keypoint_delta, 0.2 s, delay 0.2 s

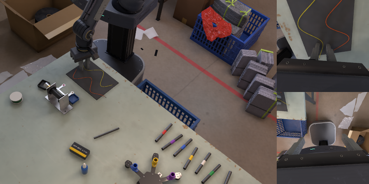R -230 851 1176, 0 100 0, -85 0 52, 110. L -115 1066 937, 0 100 0, -83 0 -55, 19. Camera 1882, 10 79 60, 99 -13 0

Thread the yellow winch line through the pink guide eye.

R500500500 L500501499504500504497500499
